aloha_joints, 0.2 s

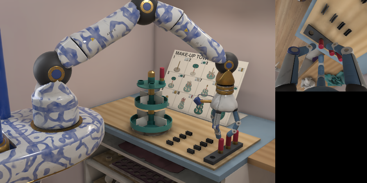R joints 13 55 -20 78 21 51 -54, 565 -243 103, 0 -1 -100, 97 26 0, 33, tips 0 -25 146, 21 12 146, -22 12 146. Torso joints 582. Camera -367 -973 626, 58 76 -31, 79 -61 0
[0.233, 0.954, -0.352, 1.355, 0.364, 0.893, -0.941, 0.23, 0.000, -0.025, 0.146, 0.021, 0.012, 0.146, -0.022, 0.012, 0.146, 0.582]

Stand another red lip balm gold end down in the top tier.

[0.238, 0.979, -0.343, 1.353, 0.369, 0.869, -0.943, 0.23, 0.000, -0.024, 0.146, 0.021, 0.012, 0.146, -0.021, 0.012, 0.146, 0.582]
